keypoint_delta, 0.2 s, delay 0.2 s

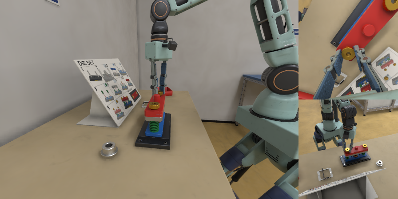R 38 131 542, 0 100 0, -72 0 -69, 32. Base. Camera 272, 0 30 95, 100 1 0

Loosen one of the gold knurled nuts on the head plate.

R500499499473500482528500518
